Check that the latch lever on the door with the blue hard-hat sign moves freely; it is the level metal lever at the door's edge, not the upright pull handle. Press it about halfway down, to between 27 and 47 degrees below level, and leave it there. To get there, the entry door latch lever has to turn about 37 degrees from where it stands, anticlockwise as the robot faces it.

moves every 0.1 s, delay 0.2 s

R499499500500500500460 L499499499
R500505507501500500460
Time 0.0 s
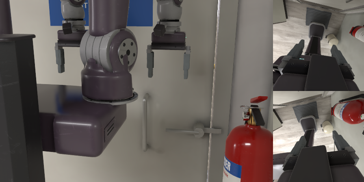C514 R524546467500600500598500479094e492441428 L452545484500600500598500480094e410444451

R502513519503500499460
R505521530504500499460
R506527537506499499460 L499500501
R506530540507499499476
R506531540507500498500
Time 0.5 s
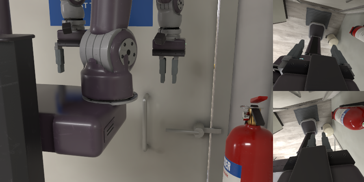C514 R526553476501600504598500479014e497443435 L452545483500600500598500480094e410444451

R506532538507500498500
R505532537507499499500
R505533537507499499500
R505534535507500498500
R505536534508500498500
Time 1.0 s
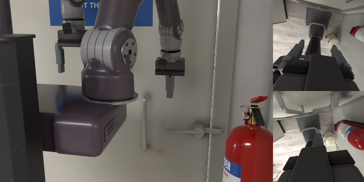C514 R530570497503599515598500480000e507454455 L452545484499600500598501480094e410444451

R505538532508500498500
R505536527507500498500
R503532522506499498500
R501526516505499499500
R500519510504500499500
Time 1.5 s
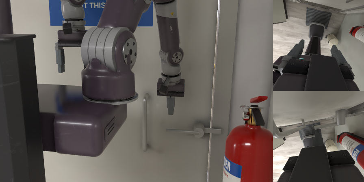C514 R534591514505596526598500480000e514472471 L453545484499600500598501480094e410444451

R500510506
hold
hold
R499499499501500500500
R499499499
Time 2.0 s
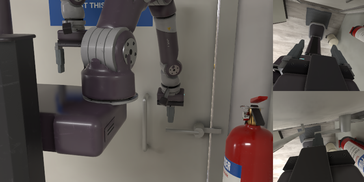C514 R534598519506595530598500480000e514483473 L452545484499600500598501480094e410444451

R500500499
R500508500
R500516500
R500519499
R500520499
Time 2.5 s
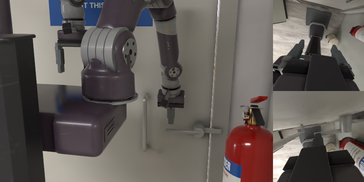C514 R535601519506595530598500480000e514485473 L452545484499600500598501480094e410444451

R500521498
R500520498
R502520498
R504521498
R505518498
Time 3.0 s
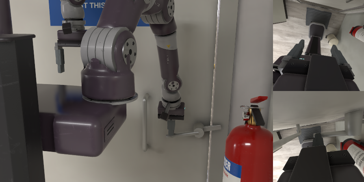C514 R535612519506595531598500480000e515496473 L452545484499600500598500480094e410444451

R505514498
R504509498
R503505498
R501502499
hold
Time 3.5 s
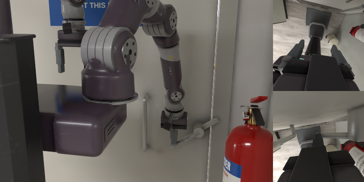C514 R538620518506595531598500481000e517505473 L452545484499600500598501480094e410444451

hold
R499487493
R498473487500500500540
R496463479500500500540 L499499498
R494459472500500500540
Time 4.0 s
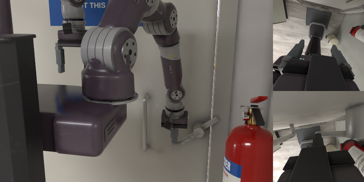C514 R538617517506595531598500480000e517504472 L453545484499600500598501480094e410444451

R492459468500500500540
R492462467499500500540
R494471471499500500514
R495480478e497478486 Le500500499
R497490488e500487495
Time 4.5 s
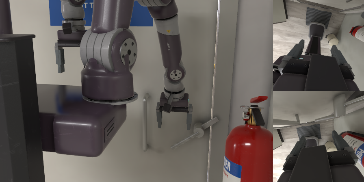C514 R535597502507595531598500480094e512484458 L452545483499600500598501480094e410444451

R498497496
hold
R499499499
hold
hold
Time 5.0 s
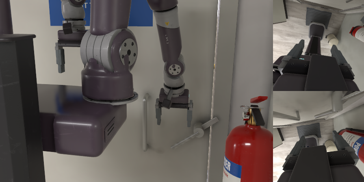C514 R534594497506595531598500480094e511478454 L453545484499600500598501480094e410444451

hold
hold
hold
hold
hold
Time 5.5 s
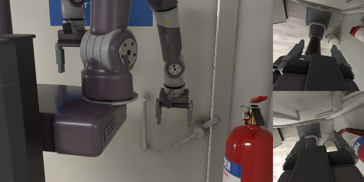C514 R534593497506595530598500480094e511478454 L453545484499600500598501480094e410444451

hold
hold
hold
hold
hold
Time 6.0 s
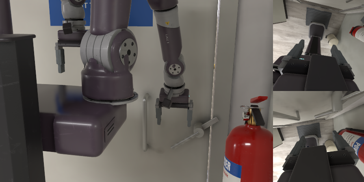C514 R534593497506595530598500480094e511478454 L453545484499600500598501480094e410444451

done
